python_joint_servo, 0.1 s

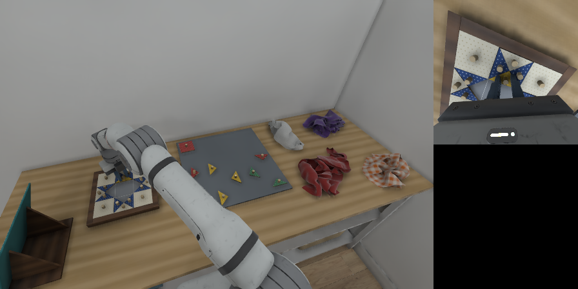R joints -30 68 55 0 57 3, 679 362 837, 0 0 -100, 47 -88 0, 22. Torso joints 541. Base. Camera 3 126 1577, 70 -21 -68, -29 -96 0
arm.servo_j([-0.531, 1.180, 0.961, -0.005, 1.000, 0.044])
arm.gripper.move(0.022)
torso.move(0.541)
base.move(0.000, 0.000, 0.000)

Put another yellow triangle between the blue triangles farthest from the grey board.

arm.servo_j([-0.531, 1.174, 0.962, -0.005, 1.004, 0.044])
